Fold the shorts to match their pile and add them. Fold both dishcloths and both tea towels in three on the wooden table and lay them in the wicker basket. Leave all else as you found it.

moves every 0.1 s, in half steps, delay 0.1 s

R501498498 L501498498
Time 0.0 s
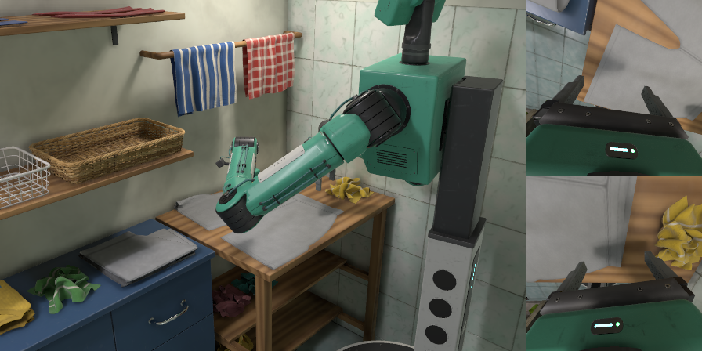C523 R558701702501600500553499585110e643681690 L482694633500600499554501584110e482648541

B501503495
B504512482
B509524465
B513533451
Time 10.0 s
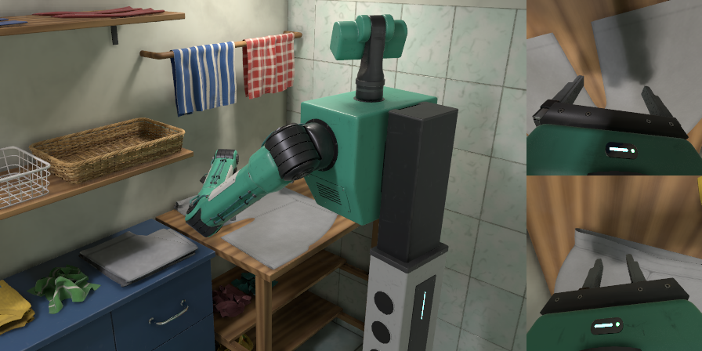C523 R520715746494600508586509451044e599675692 L461720679500600500463501593110e454673588

R470502543494530495500 L435504540500470500500e504472542
R470502543493530497496 L430502542500470500500e508466548
R469502545493530497500 L426498541502472501500
R473502540494528498500 L430498536502474501500
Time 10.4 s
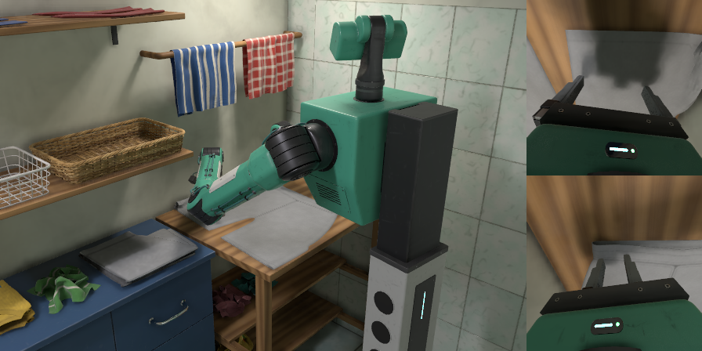C523 R514716756499600502573503432036e583665695 L446721689501600499443501582110e455666597

R484498523497518497500 L455498520502484501500
L486498504502494501500
L500496497
hold
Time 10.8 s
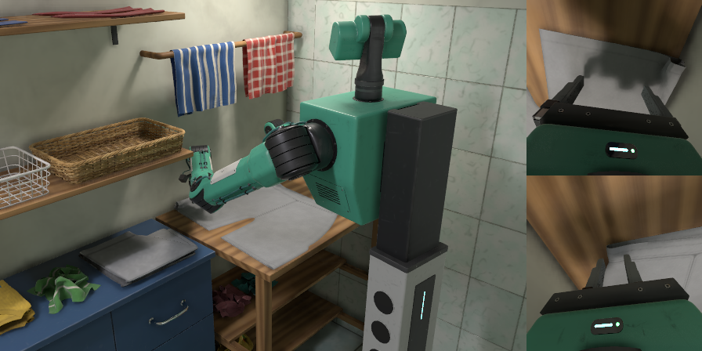C523 R511717761500600500565499424036e578661696 L438721693500600500435500576110e456663601

hold
hold
hold
R501496496 L503496497
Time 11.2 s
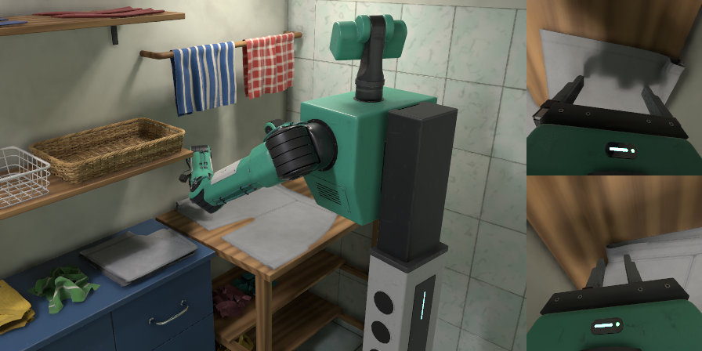C523 R511717761500600500565500424036e578661696 L438721693500600500435500576110e456663601

hold
hold
hold
L500500497
R501496496 L501504498
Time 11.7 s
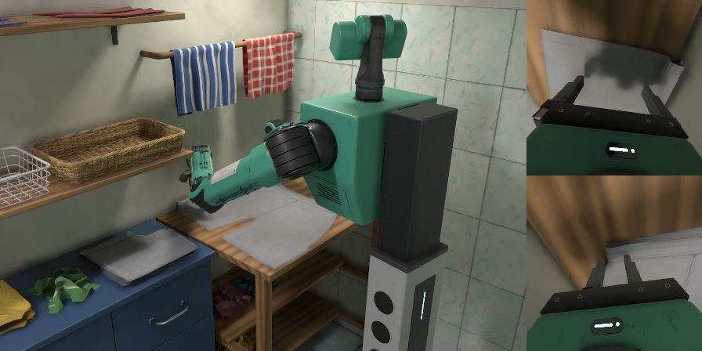C523 R511717761500600500565500424036e578661696 L438721693500600500435500576110e456663601

L501508498
L501510498
L500510497
L501510496
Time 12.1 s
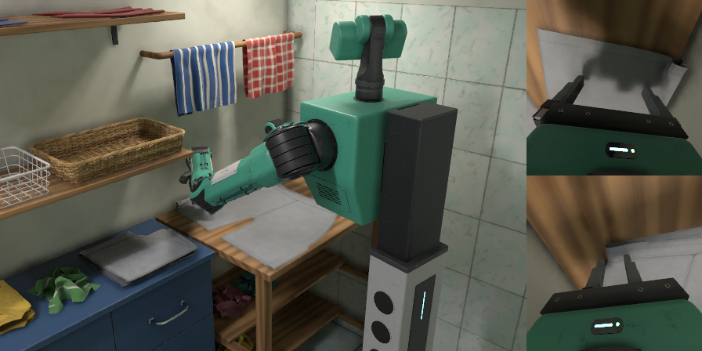C523 R511716760500600500565500424036e578661695 L438723693500600500435500576110e457663601

L503508497
L501508498
L501508498
L500510497
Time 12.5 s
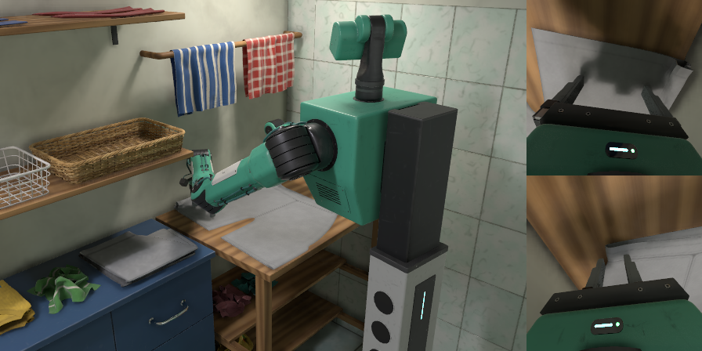C523 R511716760500600500565500424036e578661695 L438725693500600500435500576110e457664602

L500510497
L501510496
L500498497
hold
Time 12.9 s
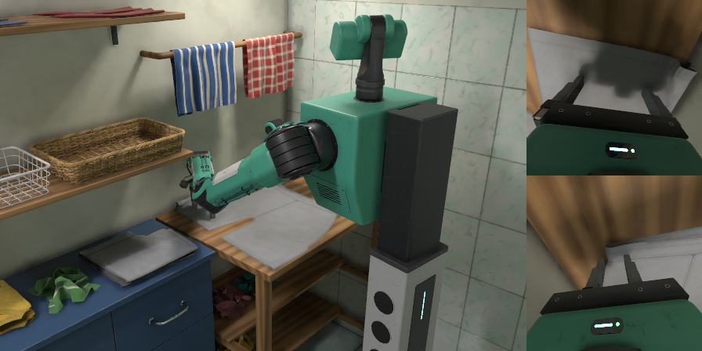C523 R511716760500600500565500424036e578661695 L438727693500600500435500576110e458664602

hold
hold
hold
hold
L501500496
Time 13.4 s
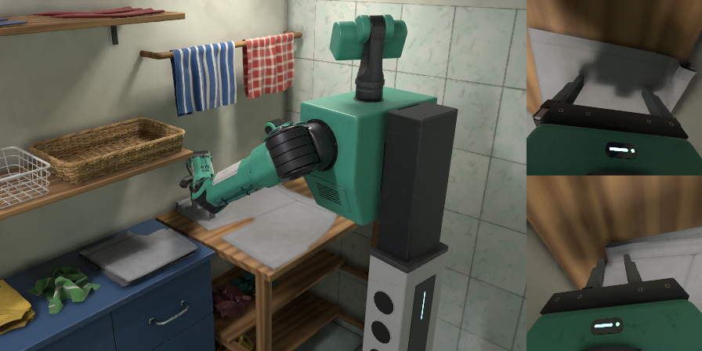C523 R511716760500600500565500424036e578661695 L438727693500600500435500576110e458664602

hold
L501502496500500500490
L503502493
L506502489500500500490
L507502488500500500490
L508504486500500500490
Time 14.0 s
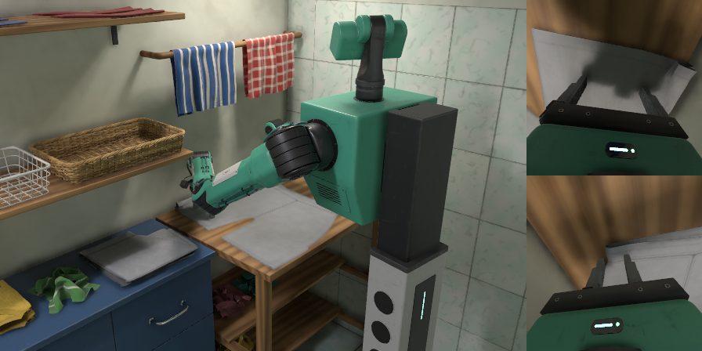C523 R511716760500600500565500424036e578661695 L439727692500600500435500576092e457665600

L510504488500500500490
L510502488500500500490
L509504489500500500490
L507504488500500500490
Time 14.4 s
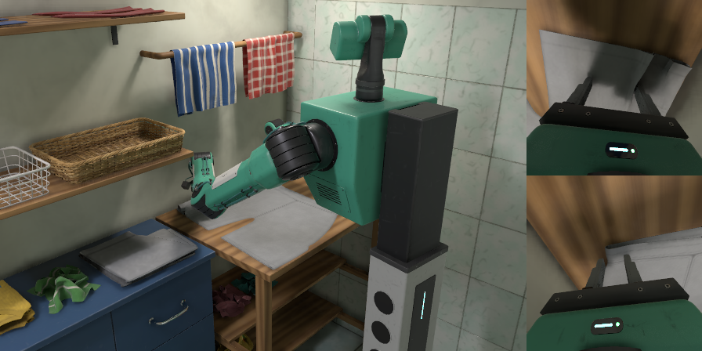C523 R511716760500600500565500424036e578661695 L440727690500600500435500576072e457667598

L507504488500500500490
L508504486500500500490
L510504488500500500490
L510504488500500500490
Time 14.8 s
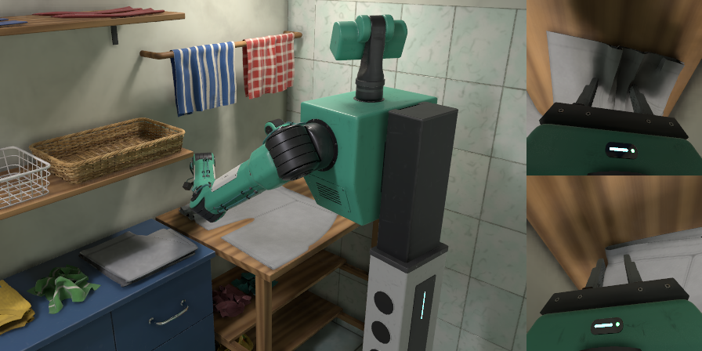C523 R511716760500600500565500424036e578661695 L442727688500600500435500576052e456669595

L509504489500500500490
L508504486498500499490
L508504486500500500490
L507502488500500500500
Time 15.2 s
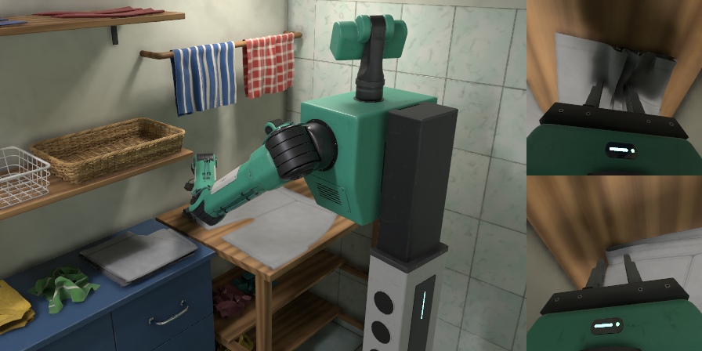C523 R511716760500600500565500424036e578661695 L444727686500600500435500576032e456671593

L505502491500500500497
hold
hold
hold
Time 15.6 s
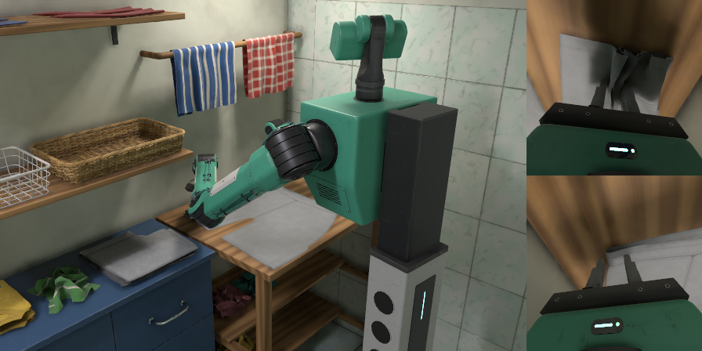C523 R511716760500600500565500424036e578661695 L444727685500600501435499576028e456671592

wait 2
L501504498498500499503
L504504495
L513502484
L520502475500500500497
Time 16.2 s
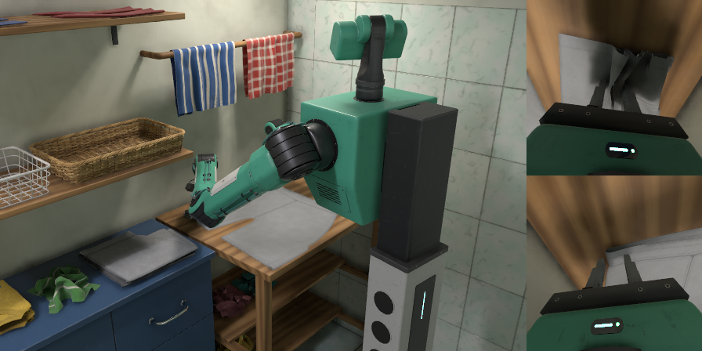C523 R511716760500600500565500424036e578661695 L445727684500600500435500576031e456672592

L524502470
L523502472
L514502483
L506502492
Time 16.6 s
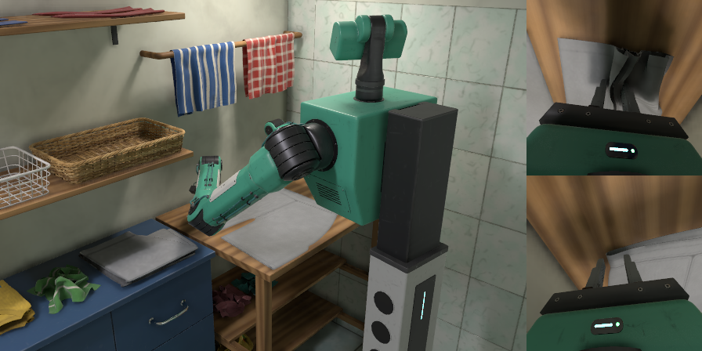C523 R511716760500600500565500424036e578661695 L449727680500600500435500576028e455675587

hold
hold
L503502497500500500503
hold
hold
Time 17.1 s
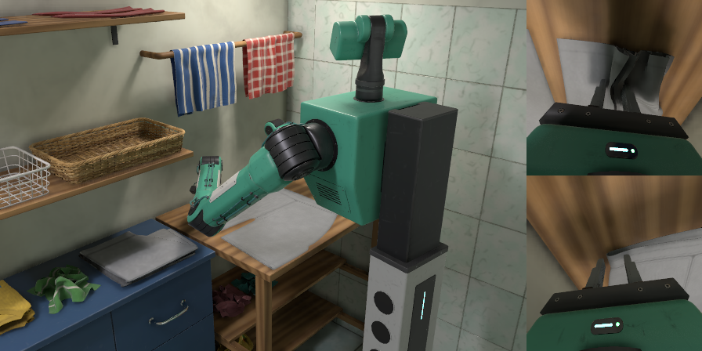C523 R511716760500600500565500424036e578661695 L449727679500600500435500576031e455675586

L503502497500500500497
Le512506507
Le531520510
Le544528512
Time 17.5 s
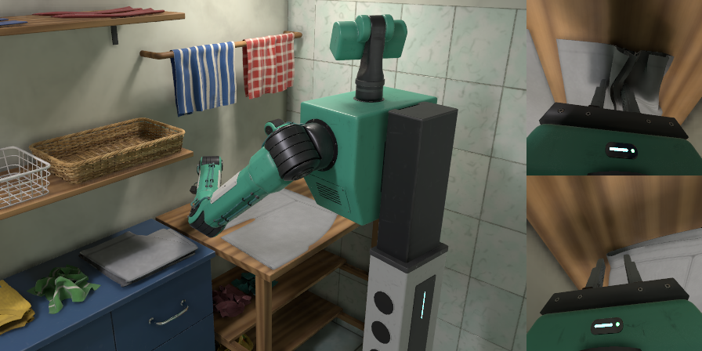C523 R511716760500600500565500424036e578661695 L449727679500600500435500576028e458677587

Le550530515
L501504498e551526516
Le550522517
L503504497500500500503
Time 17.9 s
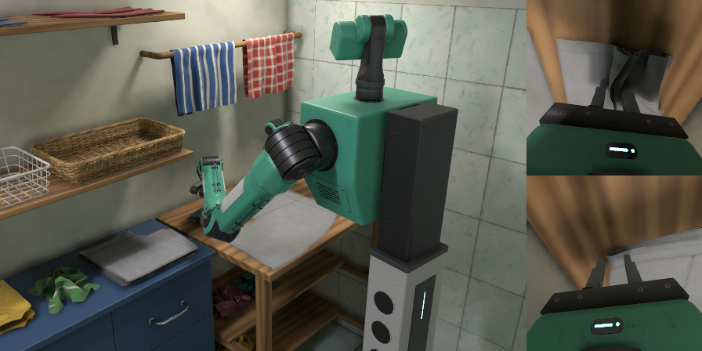C523 R511716760500600500565500424036e578661695 L449727679500600500435500576028e469684589

hold
L500504497500500500497
hold
hold
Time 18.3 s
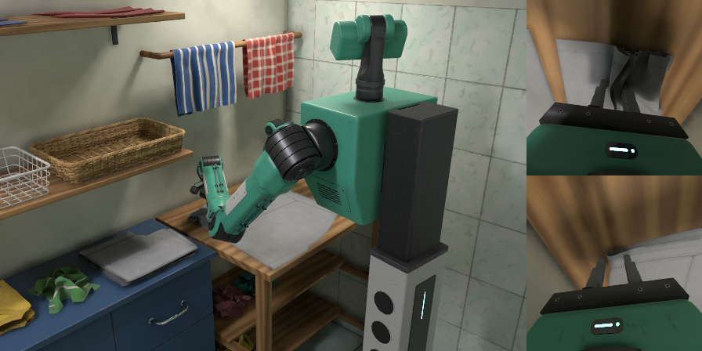C523 R511716760500600500565500424036e578661695 L449727679500600500435500576028e470684589

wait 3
L500476497500500500508
L500450497500500500514
L498444499500500500500
L498456499
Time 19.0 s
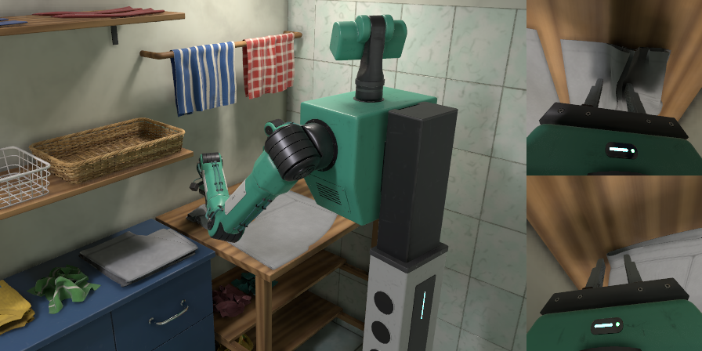C523 R511716760500600500565500424036e578661695 L449720679500600500435500576042e469683590

L487472503
L475482508
L465488515
L458494517500500500496
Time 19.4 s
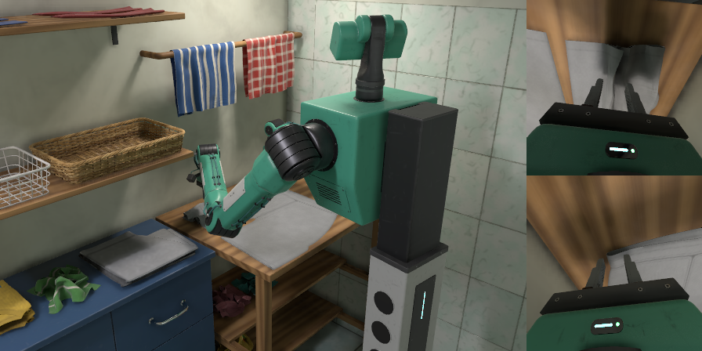C523 R511716760500600500565500424036e578661695 L445715681500600500435500576042e466679593

L459502516
L464510512
L468520510
L470526509
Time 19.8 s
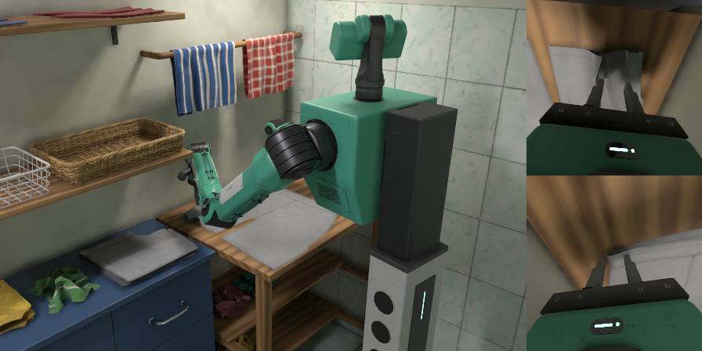C523 R511716760500600500565500424036e578661695 L437716685500600500435500576038e464674597

L482518503
L494506501500500500497
hold
hold
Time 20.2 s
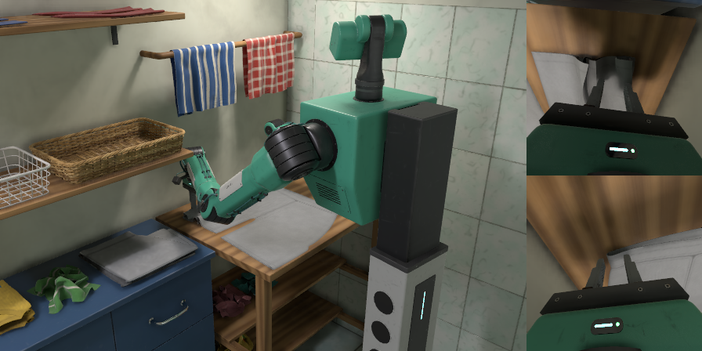C523 R511716760500600500565500424036e578661695 L433720686500600499435501576035e463673599

hold
hold
R501508486 L494502488
R502518476 L486506479
R502524476 L484512479
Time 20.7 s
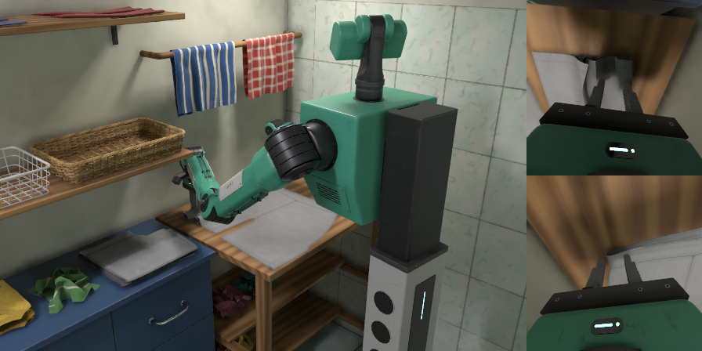C523 R511718759500600500565500424036e579664694 L432721685500600499435501576035e463674597

R501524483 L489514486
R502526488 L496518492
R502526494 L499520494
R501514496 L501512496
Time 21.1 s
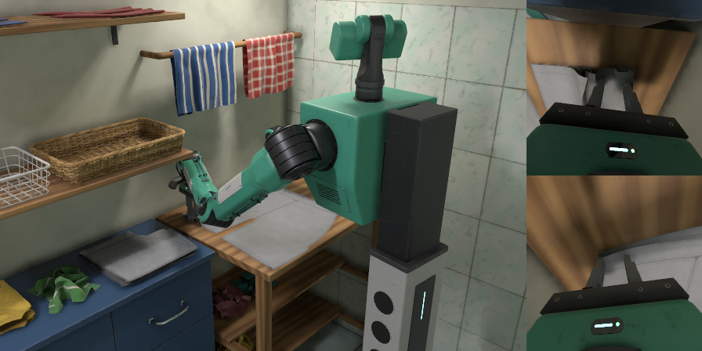C523 R511724756500600500565500424036e579666692 L430724682500600500435501576035e463675595

L501502498
L501498498
hold
hold
R501498498
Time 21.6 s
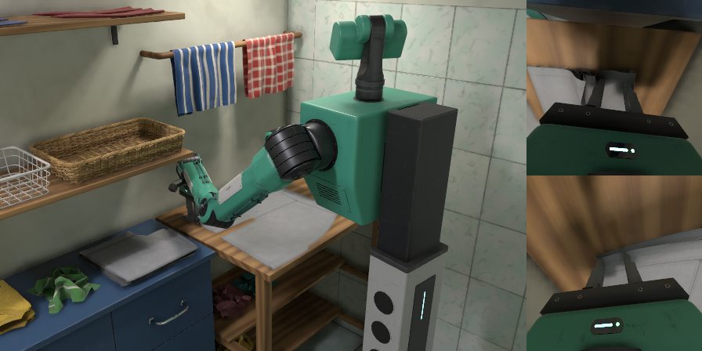C523 R511725756500600500565500424036e579667692 L430726682500600500435501576035e463675595

R501500498
R500502497 L501502498
R500504497 L501504498
R501504498 L501504498
R503504497 L501504498
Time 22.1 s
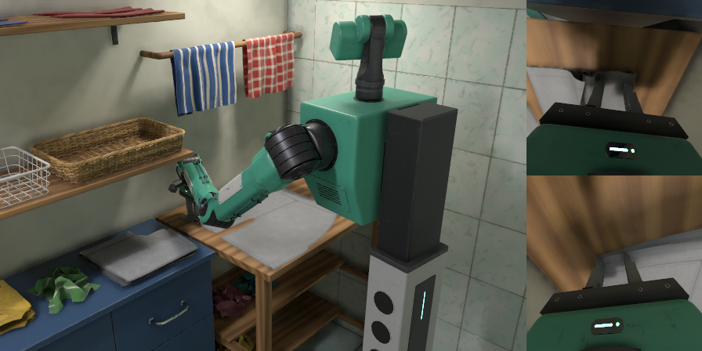C523 R511726756500600500565500424036e579666692 L430726682500600500435501576035e463675595

R503504497 L501504498
R503506497500500500490 L503504497500500500490
R505506494 L505504494500500500490
R508504491500500500490 L508504491500500500490
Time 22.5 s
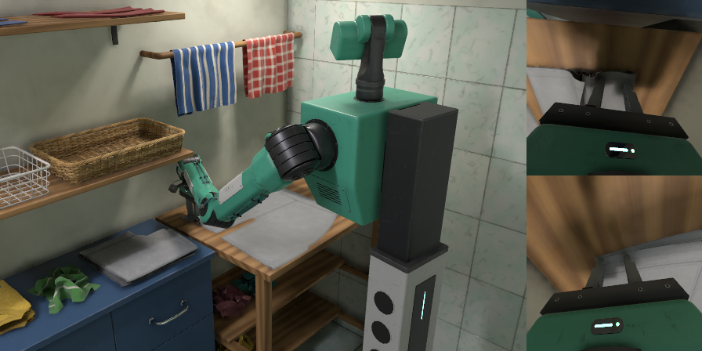C523 R511727755500600500565500424027e579667692 L430726682500600500435500576027e463675595

R509506489500500500490 L507506488500500500490
R509506489500500500490 L507506488498500499490
R510506490498500499492 L507506488498500499492
R510506490498500499492 L509506489498500499492
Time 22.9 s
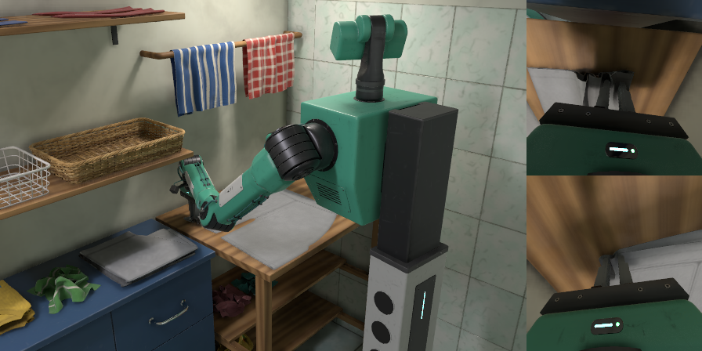C523 R512727754500600500565501424010e581669691 L431726681500600500435500576016e463677593

R510506490500500500495 L509506489498500499495
R509506492500500500495
L503504493
hold
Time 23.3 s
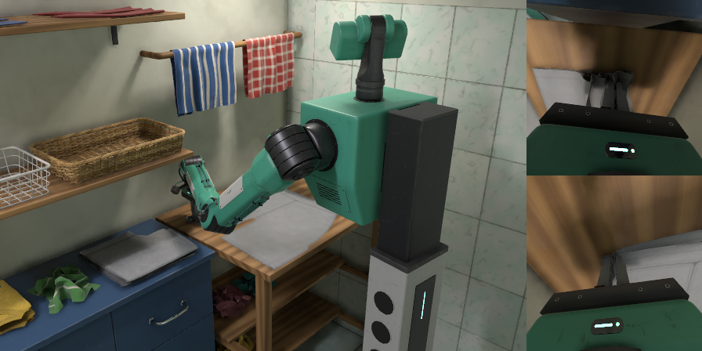C523 R513727753499600501565501424008e583670691 L432727680500600500435500576003e464678592

L501506496
hold
hold
hold
R512486489506500505500 L513488490505500507500
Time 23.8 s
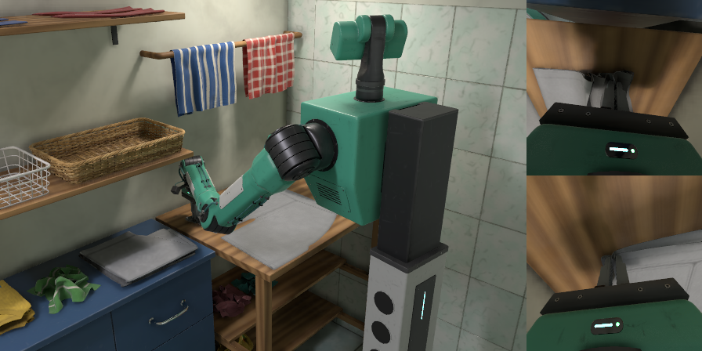C523 R513727753499600500565501424008e583670691 L432727680500600500435500576003e464678592

R521464481513502513500 L527472483511500514500
R526450477516502515500 L532458480515500517500
R526448477516500515500 L534454481514500514500
R523456478516500518500 L529456480514500514500
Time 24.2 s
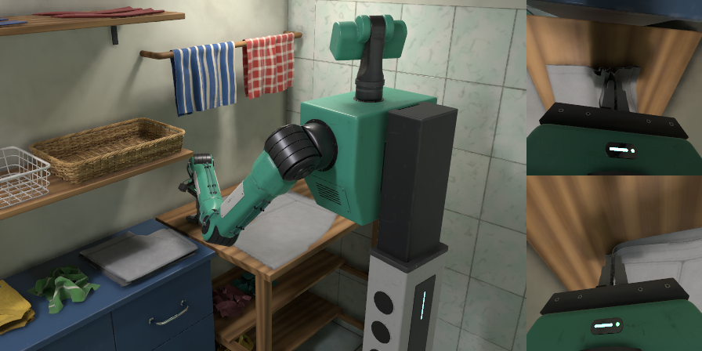C523 R517718749489599512564516425005e597679688 L439719676489599510436485575003e466686582

R522462479515500517500 L526458477513500516500
R523464478513500513500 L527456476511500512500
R523464478510500510500 L526452475508500509500
R524468476508500509500 L526446475507500508500e495504483
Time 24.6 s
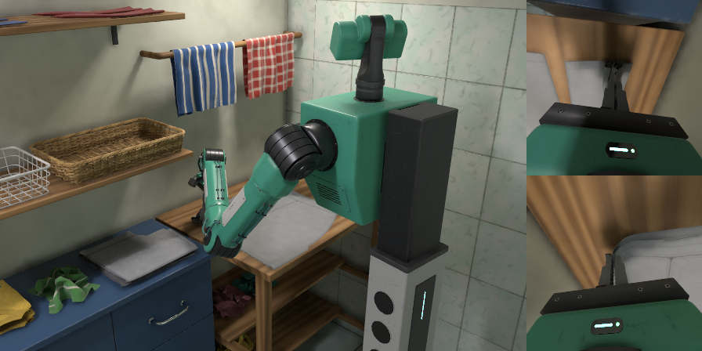C523 R522710744478595521561530427005e609684684 L445709671480596519438472573003e467690575

R526470475508500509500 L527444473507500508500e494502485
R527470473508500509500 L525442472507500508500e497504487
R525470472508500509500 L527444470507500508500e498502490
R525472472508500509500 L527446470508500506500
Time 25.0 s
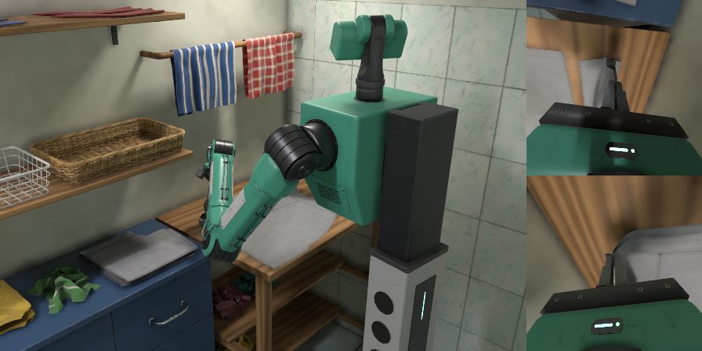C523 R528703738472592527559539429005e618687681 L451697665474594524440465572003e466691571

R527476473508500509500e540506489 L527450470508500506500
R525480472508500509500 L528456469507500508500
R525482472509500508500 L530462470507500508500
R525486472509500508500 L531472468507500508500
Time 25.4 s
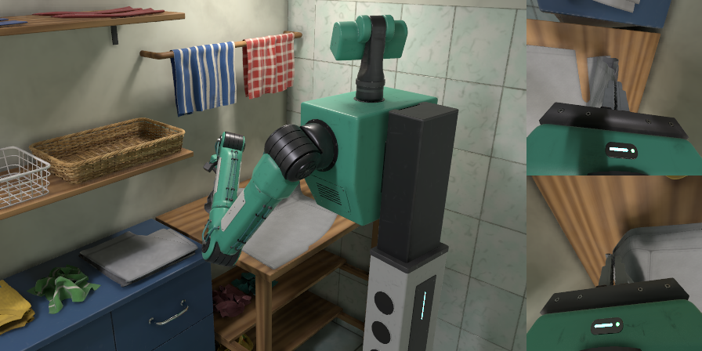C523 R533699733466588533556548432004e628689677 L457687659469590530442458570003e467692569

R525492472507500508500 L530484465507500508500
R527496473505500507500 L532492464e506510474
R527498473506500505500 L533498462503498503500e506510474
R525500472505500504500 L533502460503500503500
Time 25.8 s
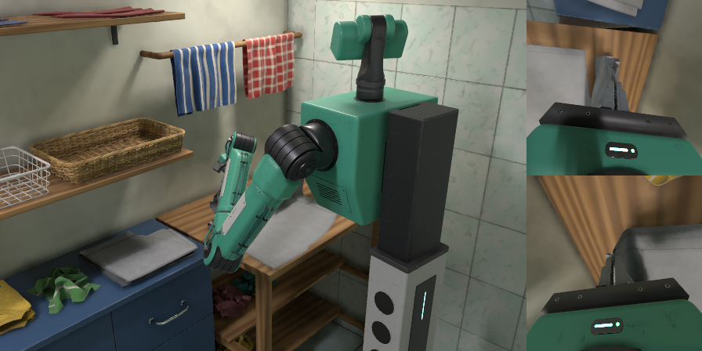C523 R539698727461584537554554435004e636691671 L464685651466588533444453568003e468695563

R525502472505500504500 L535504456502500504500e504510467
R525502472505500504500 L535504454502500504500e482496462
R525504472502500504500 L535506454e461486459
R524504470502500504500 L535508454502500501500e457482460
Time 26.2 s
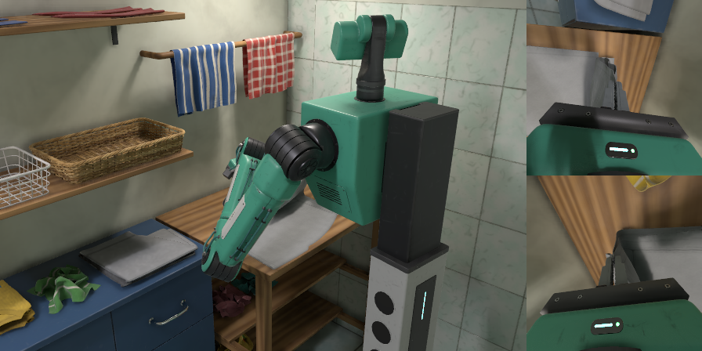C523 R544699721459582539552557436004e644692665 L472686642463586534445450567003e465695554

R525504472505502504500 L534508455503500503500e462482464
R524504473505502504500 L535508456503500503500e471484466
R525506472505500504500 L536510455503500503500e477486468
R525508472505500504500 L535516454503500503500e490496464
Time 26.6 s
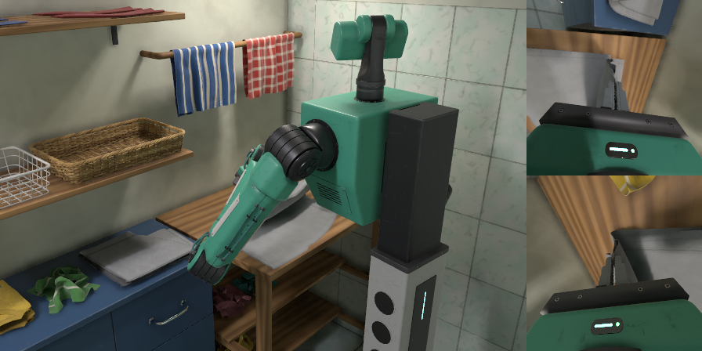C523 R550700715457580542550560438004e652692658 L479688632461585536446447566003e458691547

R525512472503500503500 L534522455505500504500e506506458
R525518472503500503500 L536530455505500504500e513508452
R525522472503500503500 L535538454503500505500e531516440
R525524472505500504500 L534542455503500505500e553526427
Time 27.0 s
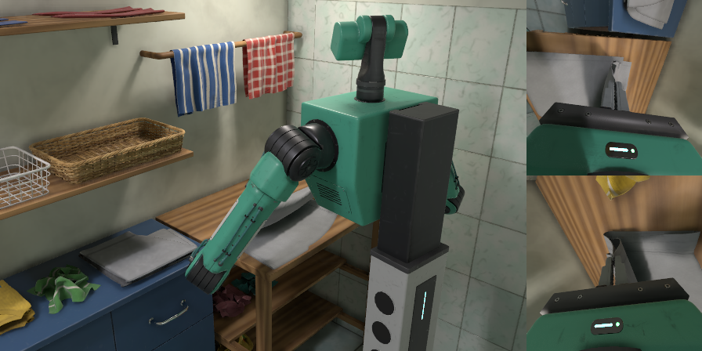C523 R555704709455578544549563439004e661691650 L487695622459582539448444564003e461694535

R524526473503500505500 L532546457503500505500e568528419
R523526475 L531546461505500507500e572524417
R520526478503500503500 L528544466505500507500e571516418
R518524481 L522540469506500505500e564506423
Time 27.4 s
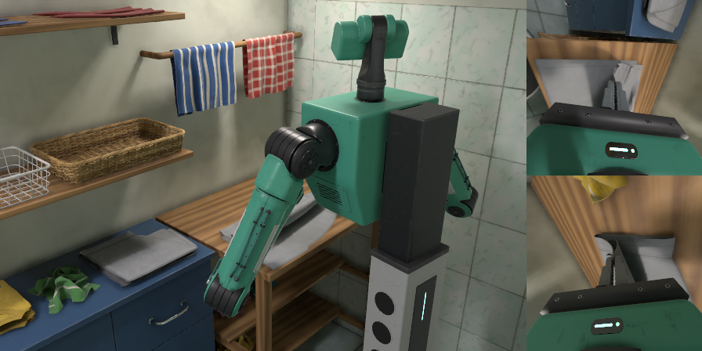C523 R560710703453575545547565441004e668690641 L493705614456579542450440562003e477699517

R515522481 L521538471505500504500e555500432
R514520483 L519538474503500505500e548496441
R514520486 L516536477503498505500
R513522487 L515536479505500504500
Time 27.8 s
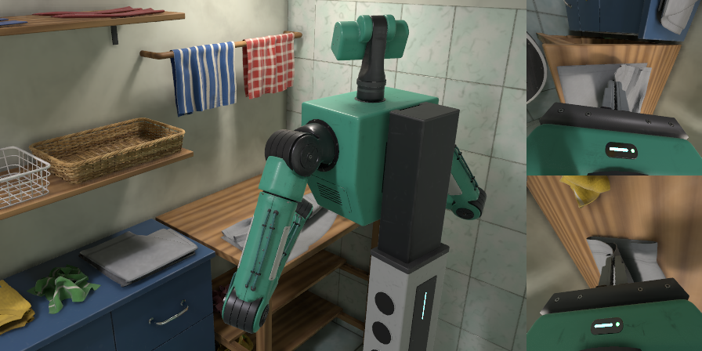C523 R563715700452575546547566441004e672688636 L498714609453576544452436560003e487698504

R510520488e513494484 L512534482505500504500
R508510491 L507520488503500503500
hold
hold
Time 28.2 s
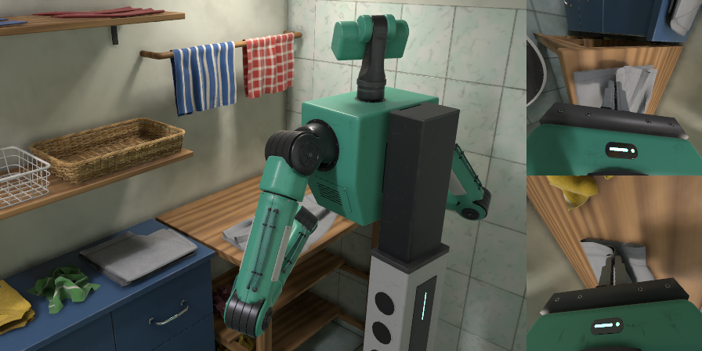C523 R565718698452575546547566441004e674688633 L499718606452575546453434559003e487696499

R500500500
hold
hold
hold
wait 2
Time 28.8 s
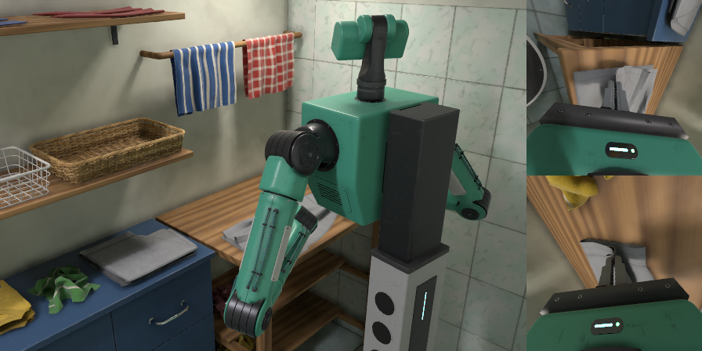C523 R564718698452575546547566441004e673688633 L499718606452575546453434559003e487696499

hold
R498512499 L505514497
R497524497500502500510 L512526494500500500510
R497516497502502501506 L509518495500500500509
R500502497502500501510 L505502497500500500516
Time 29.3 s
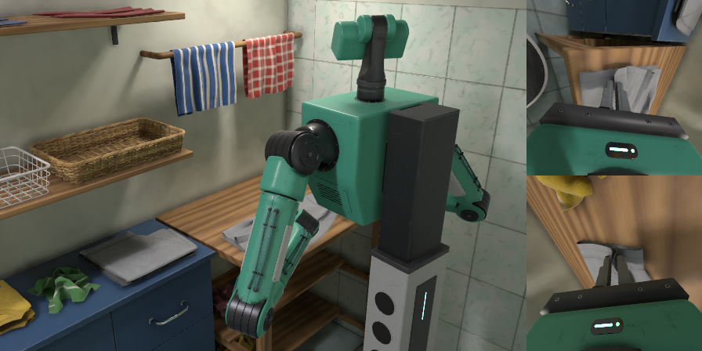C523 R564722698453575546547566441011e672689632 L501722606452575546453434559012e488696498

R501496496 L503496497
R504494495500500500510 L504494495500500500509
R512494489 L512494489
R519494479500500500504 L518494481502500501504e504496488
